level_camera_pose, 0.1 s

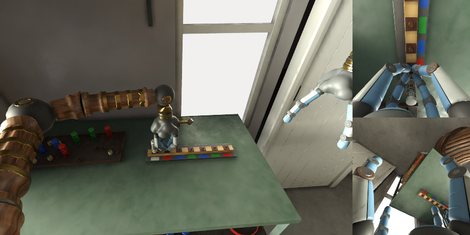R 497 362 456, 0 100 0, -99 0 10, 195, tips 0 -110 179, 109 0 179, 0 109 179, -109 0 179. L -47 612 574, 0 100 0, 75 0 -66, 13, tips 0 15 178, 16 0 178, 0 -17 179, -17 0 179. Base. Camera 676, 0 61 79, 100 0 0
R624590364500600500401500510195t500500500i500500500m500500500r500500500 L488653393500600500575500434013t500500500i500500500m500500500r500500500 B500500500

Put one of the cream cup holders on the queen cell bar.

L488654393500600500575500434000t500491495i488500493m500515491r516500491
